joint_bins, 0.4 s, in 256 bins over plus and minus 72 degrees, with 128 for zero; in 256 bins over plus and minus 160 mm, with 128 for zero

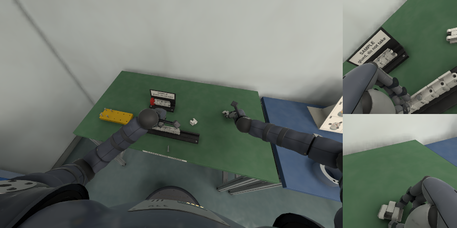R joints 56 50 -94 89 6 -49 146, 622 -290 15, 46 37 -81, 63 -77 1, 10, tips 15 30 124, 16 66 126, 6 44 66, -10 41 59, -21 41 54. L joints 19 23 -42 120 6 -90 39, 466 102 84, 0 5 -100, -99 12 1, 0, tips 16 -36 124, 24 -51 126, 6 -52 125, -10 -41 61, -22 -40 55. Torso joints 769. Base. Head 7 54. Camera 123 8 651, 59 7 -81, 12 -99 0

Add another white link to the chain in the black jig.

131 131 129 135 133 124 124 0 128 128 128 128 128 128 128 128 128 128 128 128 128 128 128 127 128 128 127 128 129 128 0 128 128 128 128 128 128 128 128 128 128 128 128 128 128 128 128 128 128 128 128 128
